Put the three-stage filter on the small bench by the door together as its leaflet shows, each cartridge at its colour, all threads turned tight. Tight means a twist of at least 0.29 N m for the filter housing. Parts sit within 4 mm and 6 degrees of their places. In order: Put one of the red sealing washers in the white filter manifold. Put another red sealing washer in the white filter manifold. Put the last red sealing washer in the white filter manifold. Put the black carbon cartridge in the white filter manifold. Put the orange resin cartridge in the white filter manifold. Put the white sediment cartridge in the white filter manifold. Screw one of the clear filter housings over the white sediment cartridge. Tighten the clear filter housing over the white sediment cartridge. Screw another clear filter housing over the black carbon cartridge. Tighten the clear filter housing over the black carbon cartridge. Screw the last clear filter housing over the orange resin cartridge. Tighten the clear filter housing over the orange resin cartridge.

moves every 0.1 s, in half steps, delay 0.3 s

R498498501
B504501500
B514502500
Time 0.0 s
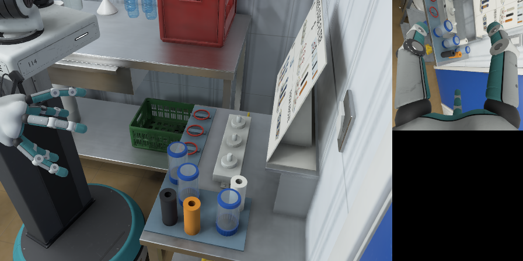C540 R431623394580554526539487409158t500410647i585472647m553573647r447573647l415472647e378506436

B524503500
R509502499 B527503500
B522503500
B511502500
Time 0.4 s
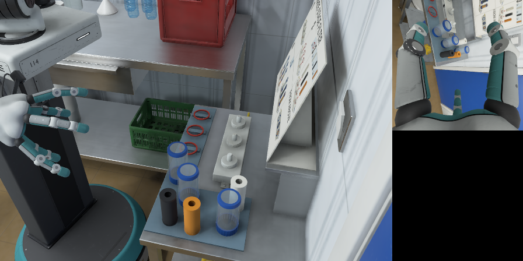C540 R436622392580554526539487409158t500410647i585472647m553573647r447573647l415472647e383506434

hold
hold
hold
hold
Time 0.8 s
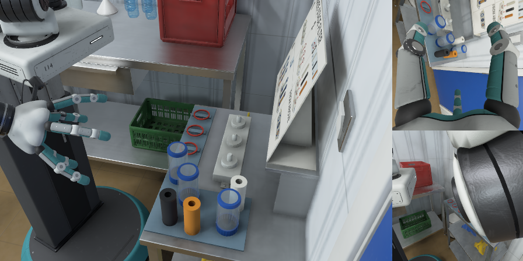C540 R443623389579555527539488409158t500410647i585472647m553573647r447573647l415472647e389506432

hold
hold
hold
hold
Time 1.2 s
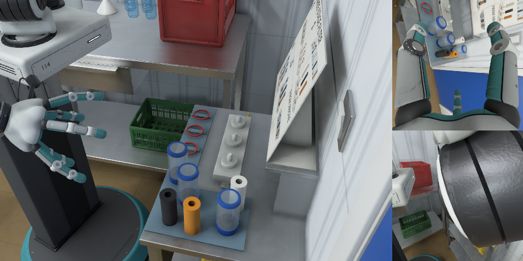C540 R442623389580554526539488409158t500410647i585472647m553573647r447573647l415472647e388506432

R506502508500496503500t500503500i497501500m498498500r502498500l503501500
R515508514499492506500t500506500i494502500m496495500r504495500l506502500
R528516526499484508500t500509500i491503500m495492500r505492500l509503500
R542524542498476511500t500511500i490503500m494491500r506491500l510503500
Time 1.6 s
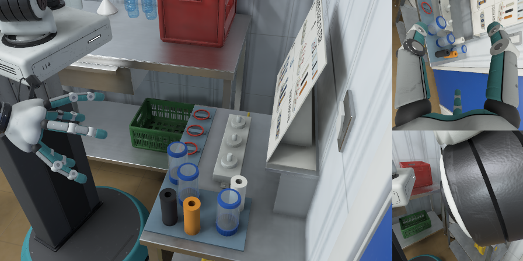C540 R443623390579555527540488409158t500411647i585472647m552572647r448572647l415472647e389506432

R555534557495466518500t500509500i490503500m494491500r506491500l510503500
R563540568493458522500t500507500i490503500m494491500r506491500l510503500
R567544578491454521500t500505500i490504500m494491500r506491500l510503500
R566546583486450522500t500505500i490504500m493491500r507491500l510504500
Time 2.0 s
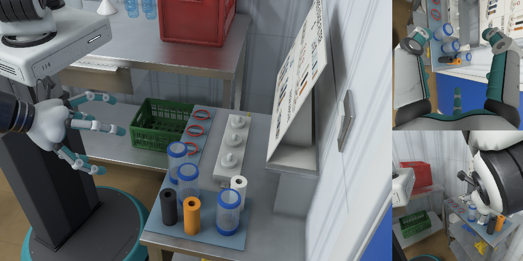C540 R450628397570561537553490416141t500422647i575476647m546563647r454563647l425476647e393506432

R563544586483448521500t500506500i490504500m493491500r507491500l510504500
R561544587479448519500t500507500i489503500m493491500r507491500l510504500
R559542591477446516500t500508500i489503500m493491500r507491500l511503500
R557540592476444514500t500509500i491503500m497496500r503496500l509503500
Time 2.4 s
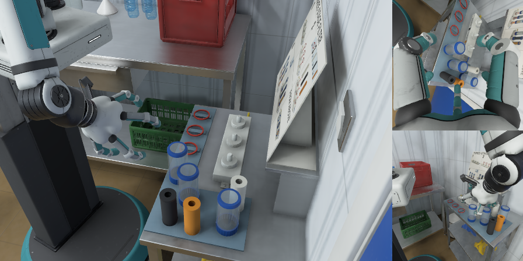C540 R465640417537576553584496446116t500430647i561480647m538552647r462552647l439480647e412509434

R556538593474444511500t500509500i496501500m497496500r503496500l504501500
R555536596473444507500t500509500i497501500r502497500l503501500
R555534599474444501500t500504500m499499500r501499500
R553530600474446498500t500506499i487504498m492489498r508489498l513504498
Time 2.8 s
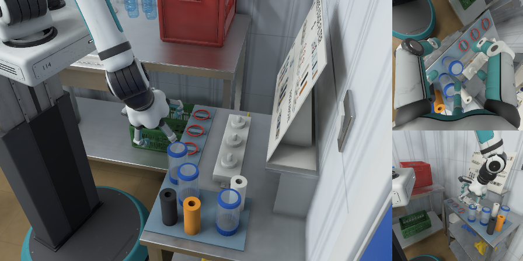C540 R478650437505588546599501486097t500440647i551484647m532544647r468544647l449484647e428511445

R550526602477448494500t500501500i499500500m499499500r501499500l501500500
R545522603477448492500t500503499i498501499m498498499r502498499l502501499
R542518605480450489500t500501500i505498500m503504500r497504500l495498500
R536516607484452487500r498503500l497499500
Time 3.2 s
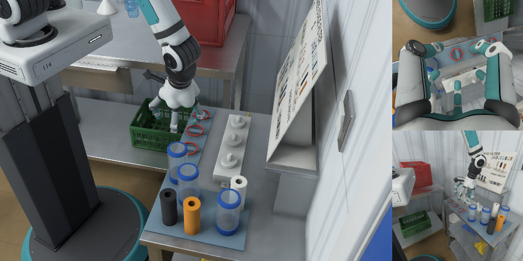C540 R490657459490596527596502528082t500447647i544486646m527538646r473538646l456486646e440514460

R530516609486454488500
R524516608488458486500
R518526602491462487500
R511540592494466487500
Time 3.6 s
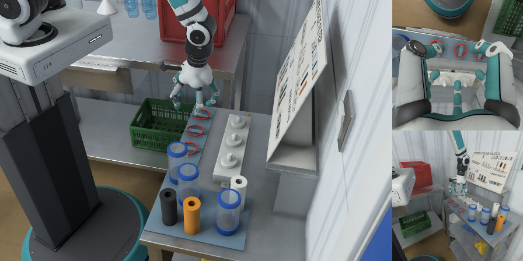C540 R499662482491599509579502562087t500448646i548484646m530541646r470541646l451484646e446516477

R508560570496474491500
R505574548497482492500
R503578525499490496500
R500574510500496497500
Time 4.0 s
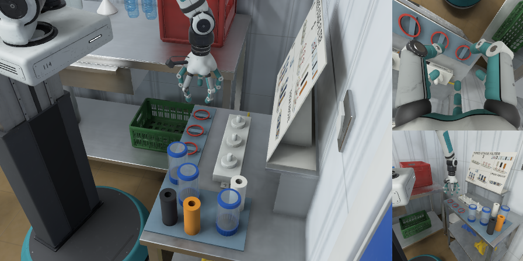C540 R503671502498600501560501580087t500448646i549484646m530542646r470542646l451484646e451522491

R498556504
R496534501
R497512500
hold
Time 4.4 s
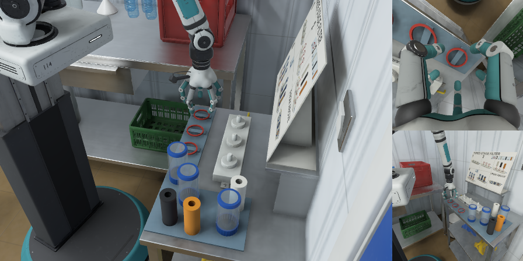C540 R504686506499600500556500583087t500448646i549484646m530542646r470542646l451484646e457532495

hold
hold
hold
hold
R496498498
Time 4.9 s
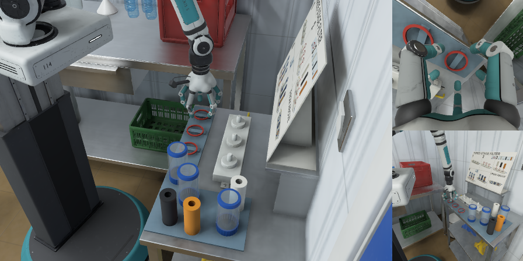C540 R504689506500600500556500583087t500448646i549484646m530542646r470542646l451484646e459535496

R496496498
R496496498
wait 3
R500506500t500503500i497501500m498498500r502497500l503501500
R500516500t500505500i496502500m497496500r503496500l505501500
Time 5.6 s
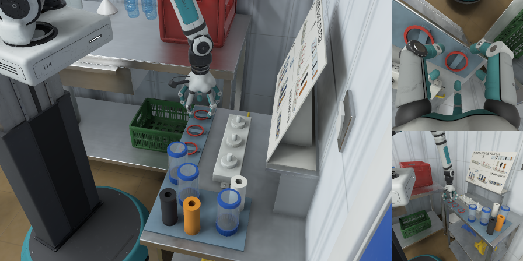C540 R503689506500600500556500583087t500448646i549484646m530542646r470542646l451484646e459535495

R499522498
R499524498t500505500i496502500m497496500r503496500l505502500
R499518498t500505500i496501500m498496500r503496500l504502500
R499512498t500505500i496501500m498496500r503496500l504502500
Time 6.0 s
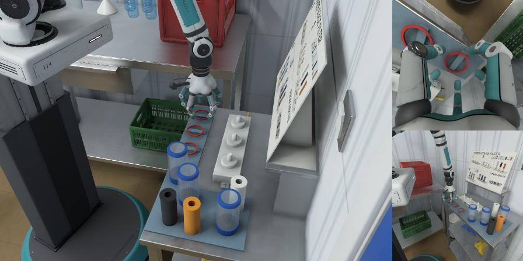C540 R504692506500600500556500583080t500452647i546485646m528539646r472539646l455485646e461538496

R499506498t500505500i496501500m498496500r503496500l505501500
R497502500t500505500i496501500m497497500r503496500l505501500
R497500500t500505500i496501500m497497500r503496500l504501500
R497500500t500505500i496501500m497497500r503496500l504502500
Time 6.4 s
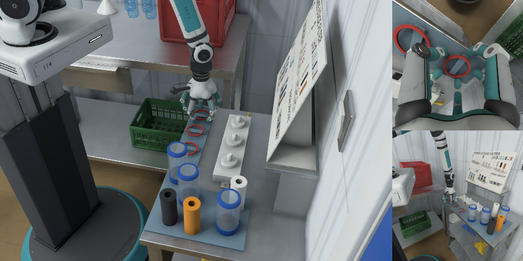C540 R504696506500600500556500583069t500458647i541487646m526535646r475535646l459487646e462540496

Rt500505500i496501500m498497500r503496500l504502500
Rt500505500i496501500m498497500r503496500l504502500
Rt500499500i496501500m498497500r499500500l505501500
Rt500499500i501500500m498497500r499500500l502500500
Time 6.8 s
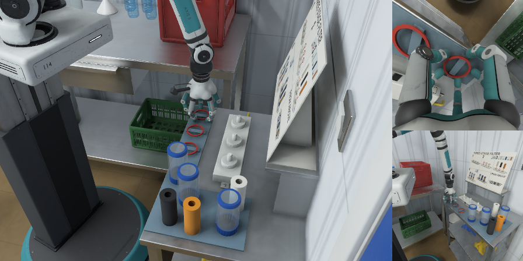C540 R504696506500600500556500583059t500463647i537488646m523531646r478530647l464488646e462541496

Rt500503499i499501500m499499500r502497499l502500499
R497488500t500507498i494502498m496495498r505493497l506502497
R499474498t500510497i489504496m493491496r508489496l511504496
R502452496t500510497i488504496m492489495r508489496l512504496
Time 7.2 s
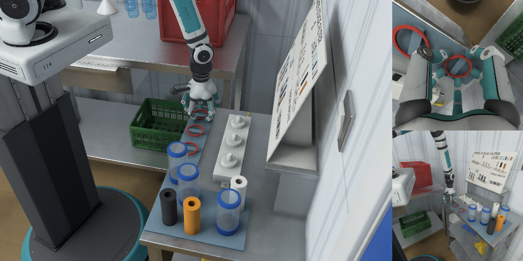C540 R504696506500600500556500583057t500463647i536488646m522530647r478530647l466489647e462541496

R512438489500502500500
R539440475500506500500r507490496
R561452462500510500500l510504496
R573460454500512500500
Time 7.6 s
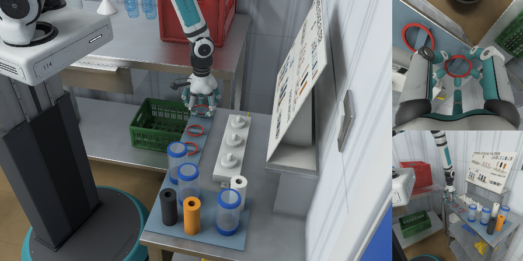C540 R506687505500600500557500582054t500466646i535489646m521529646r480528646l468489646e459534494

R576464452500512500500
R576466452500512500500
R573472454500512500500
R561494462499510498500
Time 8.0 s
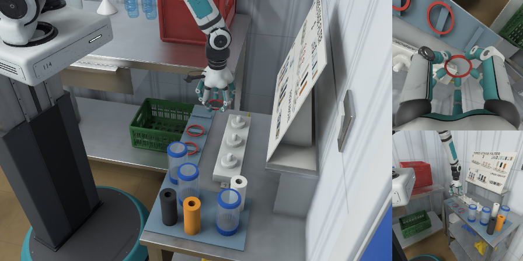C540 R519679496500600500563500578054t500466646i535489646m521529646r480528646l468489646e459533489

R545520471499508498500
R523542484
R507550495
R497542500
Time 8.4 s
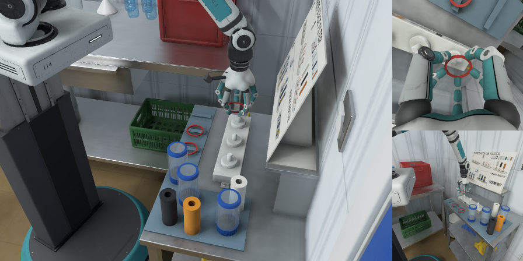C540 R534676487500600500569500572054t500466646i535489646m521529646r480528646l468489646e463538483

R496526501
R497512500
hold
hold
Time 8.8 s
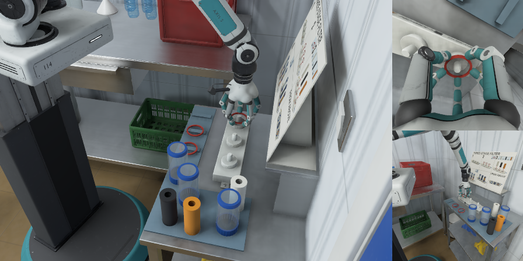C540 R536686486500600500570500572054t500466646i535489646m521529646r480528646l468489646e467548482

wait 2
R496502498
R496504498
R497506500
R497506500
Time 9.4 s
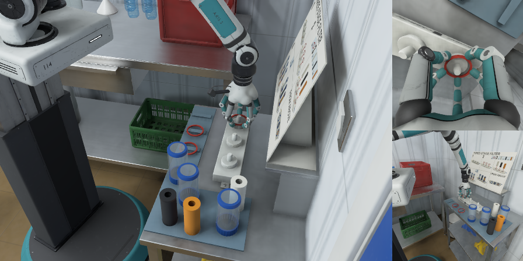C540 R536687486500600500570500572054t500466646i535489646m521529646r480528646l468489646e468548483

R497506500
R497506500
R497506500
hold
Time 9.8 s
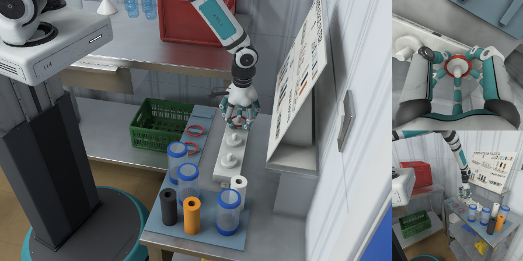C540 R536689486500600500570500572054t500466646i535489646m521529646r480528646l468489646e468549482

hold
Rt500507498i492502498m494493498r506492497l507503498
R497498500t500502499i497501499m498497499r502497499l502501499
R497496500500500500500t500499500i501500500m501500500r500501500l499500500
R497494500
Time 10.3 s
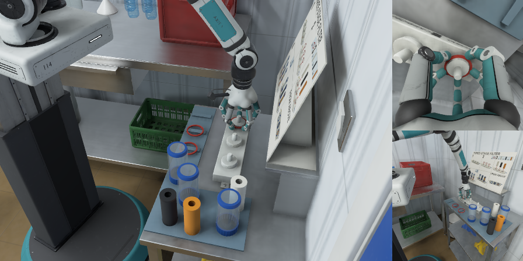C540 R536690486500600500570500572054t500465647i535489646m521529646r480528646l468489646e468550482

R497486500t500499500i501500500m500501500r500501500
R497472500i501500500m500501500r499501500l499500500
R496448501t500497500i503499500m501503500r498502500l497499500
R487434499t500493500i506498500m504506500r496505500l493498500
R459446497500496500500t500490500i510497500m506508500r494508500l490497500
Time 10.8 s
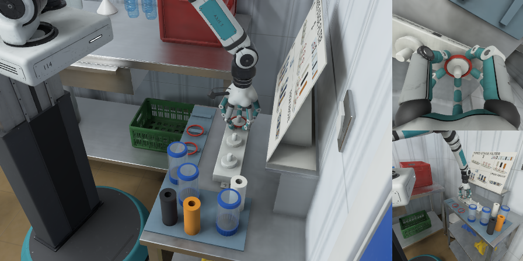C540 R536687486500600500570500572058t500463647i536489646m522531646r479530647l466489646e468548482

R427472493500490500500t500489500i512496500m507510500r493509500l488496500
R409494493500488500500t500491500i509497500m505507500r494507500
R402508493500488500500t500495500i504498500m503503500
R399516492501488502500m501501500
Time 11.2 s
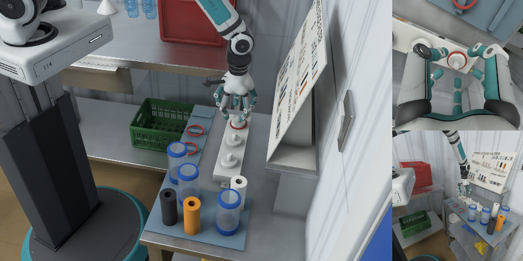C540 R528677485500600500567500574076t500454647i545486646m527538647r473537647l457486646e461536482

R404518492500488503500
R422530494498490501500r500501500
R442540497500492500500
R466538497
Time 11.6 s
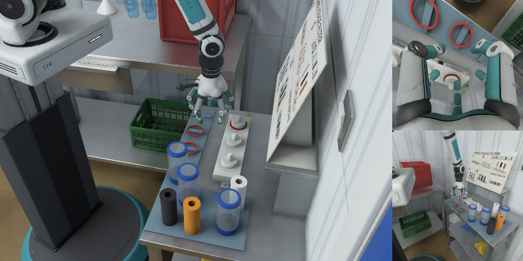C540 R509679484500600500561500579085t500449647i549484646m530541646r470541647l452484646e457529482

R486528498
hold
R497502500
R497498500
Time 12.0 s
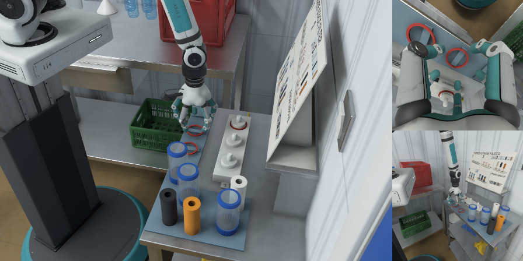C540 R499688483500600500557500582086t500449647i549484646m530541646r470541647l452484646e459531482

hold
Rt500502500i499501500m499499500r501498500l501500500
R499506498t500505500i496502500m497496500r503496500l504501500
R499516498t500505500
R497524500t500505500i496501500m497496500r503496500l504502500
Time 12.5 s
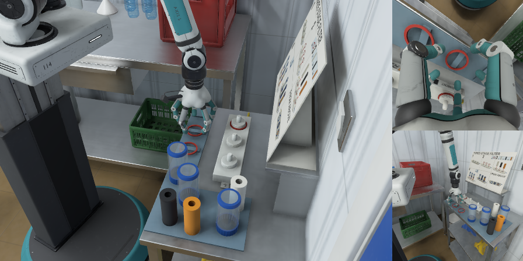C540 R499689483500600500557500582085t500449647i549484646m530541646r470541647l452484646e459532482

R497524500t500506500i496501500m497496500r503496500l504502500
R497520500t500506500i496501500m497496500r503496500l504502500
R497514500t500506500i496501500m497496500r503496500l504501500
R497506500t500506500i496501500m497496500r503496500l504501500
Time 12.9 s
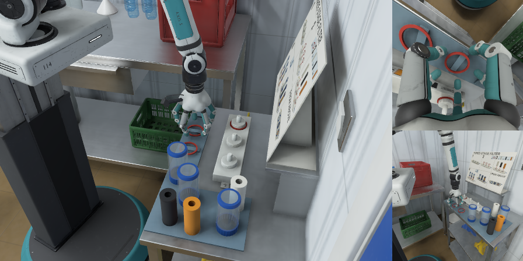C540 R499694483500600500557500582074t500456647i545486646m527537647r474537647l456486646e461536482

R499502498t500506500i496501500m497496500r503496500l504501500
Rt500506500i496501500m497496500r503496500l504501500
R497500500t500506500i496501500m497496500r503496500l504501500
Rt500501500i496501500m497496500r500499500l504501500
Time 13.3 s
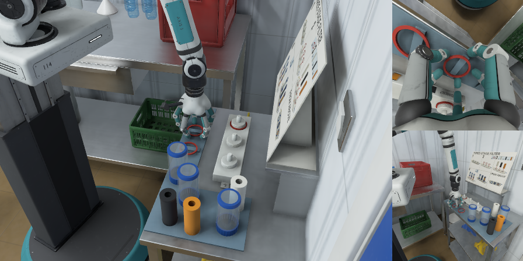C540 R499696483500600500557500582061t500463647i540487646m523532646r477532647l461487646e463538482

Ri496501500m500501500l504501500
Ri496501500m500501500l504501500
Ri496501500l499500500
R497498500t500503499i499500500m499498499r502498499l501501500
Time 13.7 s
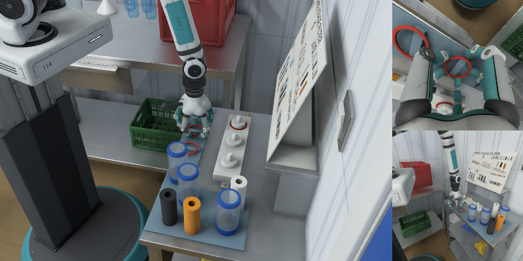C540 R499696483500600500557500582057t500465647i536488646m522530647r477531647l464488646e463538482

R497488500t500506498i496502499m495493498r505494498l505502499
R499474498t500509497i491503497m493489496r507490496l511504497
R505452497t500510496i489504495m492488495r508488495l512504495
R515438490i490504496l511504496
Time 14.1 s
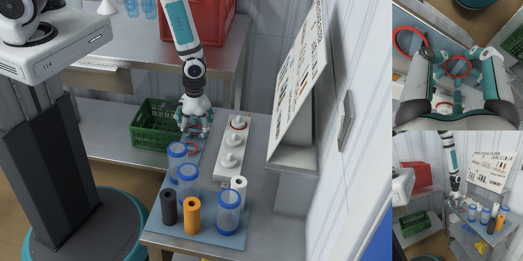C540 R499695483500600500557500582057t500466647i534489646m522530647r478531647l465489647e462537482

R538440474500504500500
R559452459500508500500l510503496
R573462451500510500500i490503497
R576466449500508500500
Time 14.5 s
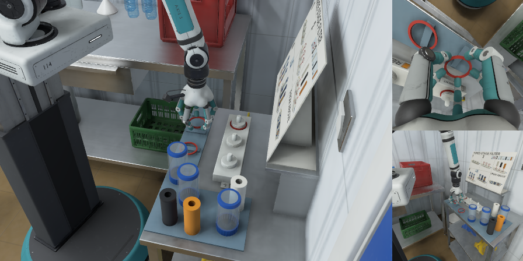C540 R503684481500600500558500581055t500467646i533489646m521529646r479530646l467489646e458530480

R575466450500508500500
R573470451500510500500
R562494459499508498500
R545520471499504498500
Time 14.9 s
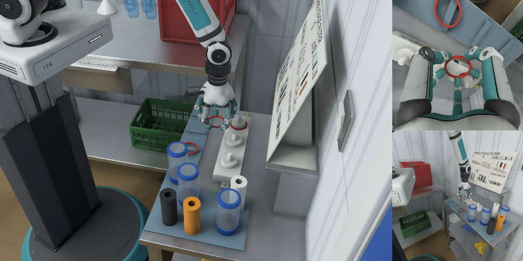C540 R520676470500600500563500577054t500466646i533489646m521529646r479529646l467489646e459532474

R523542484
R505550494
R497542500
R496526501
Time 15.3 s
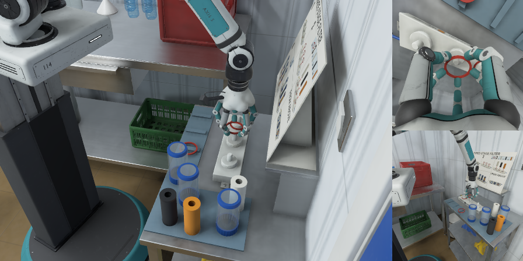C540 R531680463499600500566500575054t500466646i533489646m521529646r479529646l467489646e464540470

R496512501
hold
hold
R496498498500502500500
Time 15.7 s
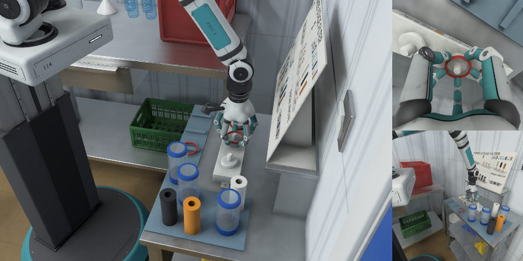C540 R531687463500600500566500575054t500466646i533489646m521529646r479529646l467489646e466545470

R496500498
R496502498
R496506498
R496508498
R497508500
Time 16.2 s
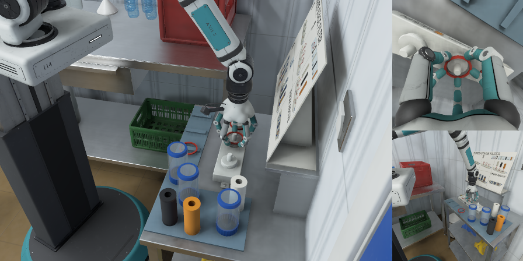C540 R531687463500600500567500574054t500466646i533489646m521529646r479529646l467489646e466545470

R497506500m492490496
R497504500
R497504500
hold
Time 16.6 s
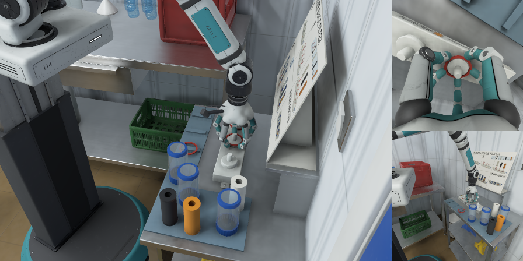C540 R530689463500600500567500574054t500466646i533489646m521529646r479529646l467489646e467547470

hold
Rt500505498i495502498m496495498r503495498l505501498
R497498500t500499500i499500500m500499500r500499500l501500500
Ri501500500m500501500r500501500l499500500
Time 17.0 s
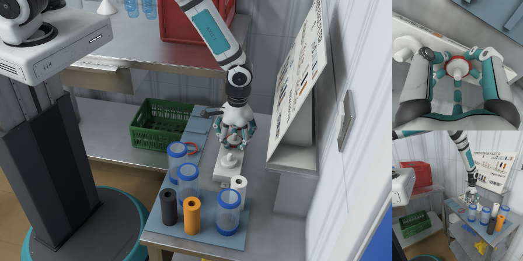C540 R530690463500600500567500574055t500466646i533489646m521529646r478530646l466489646e467547470

R499494498m501501500r500501500
R497486500t500499500i501500500r500501500l499500500
R497472500i501500500m501501500r499501500
R497450500t500495500i505498500m503504500r497504500l495498500
R490436500500498500500t500491500i508497500m505507500r495507500l492497500
R460448499500496500500t500488500i511496500m506509500r493509500l489497500
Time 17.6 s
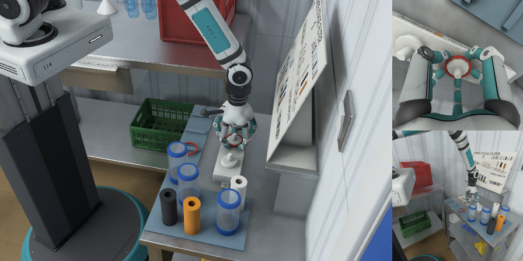C540 R531687463500600500567500574059t500464647i535489646m522531646r478531646l465488646e466545470

R426470496500494500500t500488500i512496500m507509500r493509500l488496500
R408492494500492500500i508498500m504506500l492498500
R402508496501490502500m502503500r498503500l496499500
R402516496501490502500
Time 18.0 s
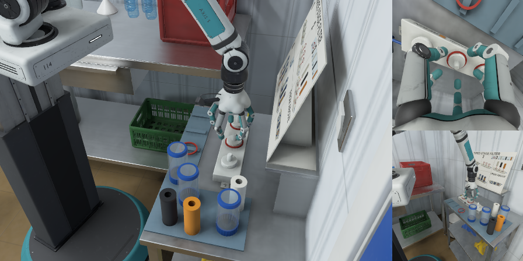C540 R522677462500600500565500576080t500452647i545485646m528539647r471539646l455485646e460533470

R406518495500490500500
R422530496500492500500
R442542497500494500500
R467538499
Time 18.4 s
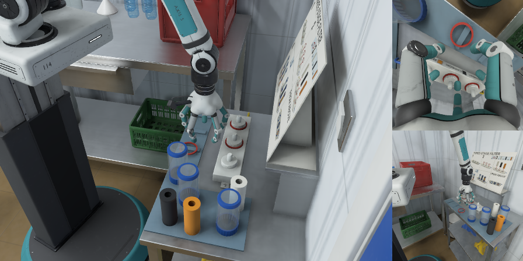C540 R504679462500600500560500580088t500448647i549484646m530542646r469542646l451484646e455528469

R487526499
R494512499
R497502500
hold
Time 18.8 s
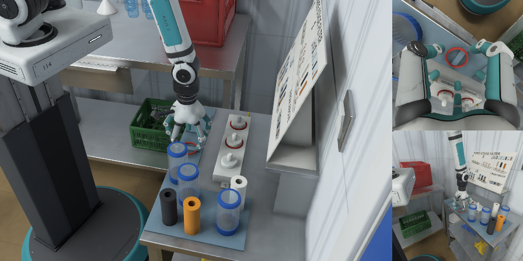C540 R494688461500600500557500582088t500448647i549484646m530542646r469542646l451484646e457530467

hold
R497508500t500504500i497501500m498497500r502497500l503501500
R497518500t500505500i495501500m497496500r503496500l504501500
R497522500t500505500l504501500
R499524498t500505500i496501500m497496500r503496500l504501500
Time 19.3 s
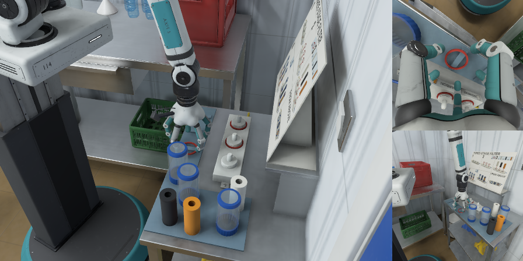C540 R493689461500600500557500582087t500449647i549484646m530542647r470542646l451484646e458531467

R499520498t500505500i496502500m497496500r503496500l504501500
R497514500t500505500i496502500m497496500r503496500l504501500
R497506500t500505500i496502500m497496500r503496500l504501500
R497502500t500505500i496501500m497496500r503496500l504501500
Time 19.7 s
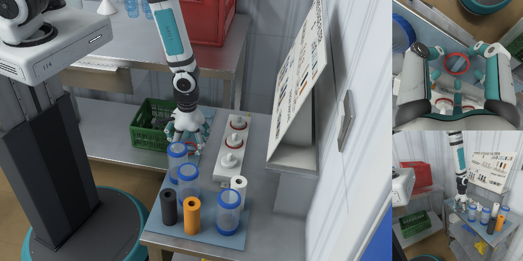C540 R494695461500600500557500582075t500455647i544486646m527537647r473537647l456486646e460536466

R497500500t500505500i496501500m497496500r503496500l504502500
R497500500t500505500i496501500m497496500r503496500l504502500
Rt500505500i496501500m497496500r503496500l504502500
Rt500505500i496501500m497496500r503496500l504501500
